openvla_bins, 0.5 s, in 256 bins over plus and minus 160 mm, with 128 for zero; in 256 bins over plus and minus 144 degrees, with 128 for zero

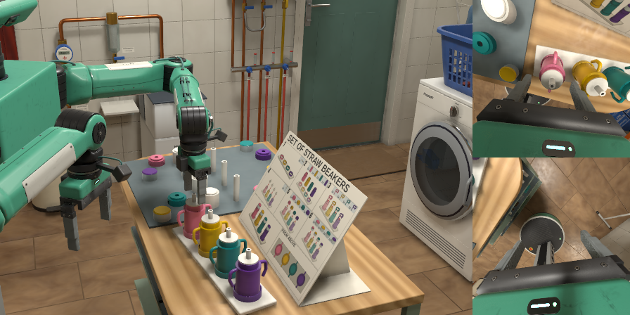R -287 139 1147, -2 91 41, -30 39 -87, 110. L -112 94 1569, -1 91 41, 48 37 -80, 76. Base. Camera 873, 2 -91 -41

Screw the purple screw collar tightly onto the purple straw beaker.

128 128 128 128 128 128 255 155 94 189 128 116 123 176 128 128 128
